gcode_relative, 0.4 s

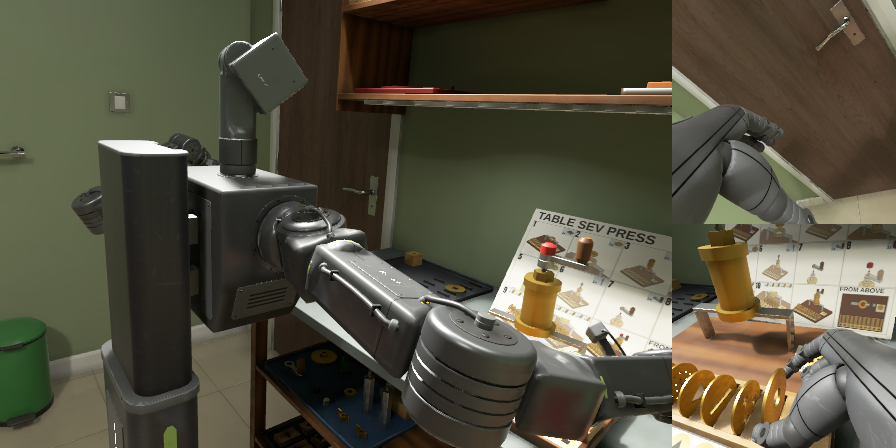R 383 -458 919, -4 70 -71, 100 6 0, 33, tips 13 8 105, 13 69 105, 6 38 53, -8 36 47, -18 35 43. L 292 608 1054, 31 14 -94, -85 -40 -34, 81, tips 13 10 103, 18 -89 104, 3 -90 105, -11 -90 102, -24 -88 86. Base. Camera -286 -712 1304, 60 76 -24, 80 -60 6

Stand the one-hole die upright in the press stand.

T1 G91 G1 X0.8 Y1.5 Z-2.8 A0.0 B0.0 C0.0 S17.4
